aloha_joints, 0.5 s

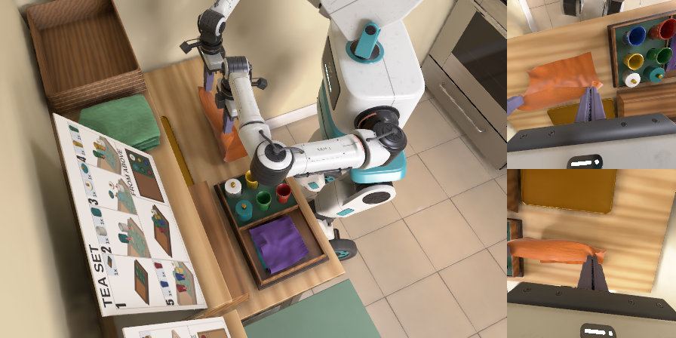R joints 110 36 -108 98 100 -76 42, 503 -154 168, 12 4 -99, 30 -95 0, 2. L joints 101 18 -93 99 -87 90 98, 444 33 179, 12 4 -99, -29 96 0, 2. Torso joints 294. Base. Camera 437 776 1230, -6 -49 -87, -100 7 3
[1.766, 0.307, -1.616, 1.724, -1.511, 1.578, 1.709, 0.01, 1.915, 0.627, -1.886, 1.706, 1.750, -1.333, 0.730, 0.01, 0.294, 0.000, 0.000, 0.000]

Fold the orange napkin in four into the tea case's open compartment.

[1.712, 0.307, -1.669, 1.671, -1.602, 1.520, 1.674, 0.01, 1.834, 0.570, -1.897, 1.603, 1.690, -1.266, 0.690, 0.00, 0.294, 0.000, 0.000, 0.000]
